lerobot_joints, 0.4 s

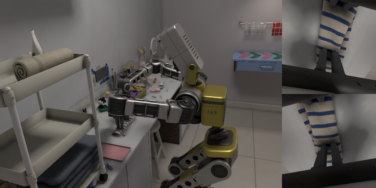R joints 105 11 -108 86 105 -77 -22, 452 -3 790, 1 0 -100, 100 5 1, 13. L joints 105 30 -109 99 102 -77 -22, 443 104 786, 0 -1 -100, -100 -4 0, 13. Torso joints 235. Base. Camera -159 1219 1492, 35 -86 -37, -93 -36 -6
{"right_j1.pos": 104.7, "right_j2.pos": 11.2, "right_j3.pos": -107.6, "right_j4.pos": 85.5, "right_j5.pos": 105.5, "right_j6.pos": -77.0, "right_j7.pos": -22.4, "right_grip.pos": 11, "left_j1.pos": 105.4, "left_j2.pos": 30.0, "left_j3.pos": -108.7, "left_j4.pos": 99.0, "left_j5.pos": 102.1, "left_j6.pos": -77.1, "left_j7.pos": -22.3, "left_grip.pos": 11, "t1.pos": 235.0, "forward.pos": 0.0, "left.pos": 0.0, "turn_left.pos": 0.0}

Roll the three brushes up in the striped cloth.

{"right_j1.pos": 105.0, "right_j2.pos": 12.0, "right_j3.pos": -107.5, "right_j4.pos": 88.5, "right_j5.pos": 105.1, "right_j6.pos": -76.6, "right_j7.pos": -20.4, "right_grip.pos": 12, "left_j1.pos": 105.7, "left_j2.pos": 30.7, "left_j3.pos": -108.6, "left_j4.pos": 101.5, "left_j5.pos": 101.7, "left_j6.pos": -77.0, "left_j7.pos": -20.4, "left_grip.pos": 11, "t1.pos": 234.9, "forward.pos": 0.0, "left.pos": 0.0, "turn_left.pos": 0.0}
